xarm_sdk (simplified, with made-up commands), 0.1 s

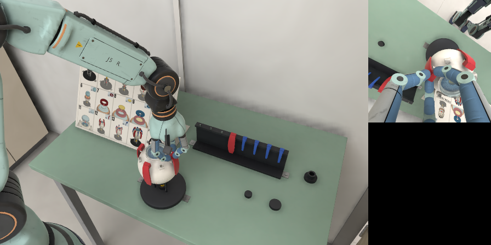R 327 -216 1007, 1 -5 -100, -1 100 -5, 11, tips 0 -7 145, 15 8 146, -14 7 147. Base. Camera -121 -520 1646, 62 36 -70, 45 -89 -6
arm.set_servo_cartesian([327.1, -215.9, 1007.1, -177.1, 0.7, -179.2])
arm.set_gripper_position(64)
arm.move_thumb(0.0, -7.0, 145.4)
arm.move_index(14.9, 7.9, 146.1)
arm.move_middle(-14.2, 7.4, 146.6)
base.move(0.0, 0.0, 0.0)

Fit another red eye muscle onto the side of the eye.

arm.set_servo_cartesian([327.2, -214.4, 1006.4, -175.2, 0.9, -179.4])
arm.set_gripper_position(0)
arm.move_thumb(-1.0, -6.1, 145.0)
arm.move_index(5.6, 5.9, 141.9)
arm.move_middle(-2.5, 5.2, 141.6)
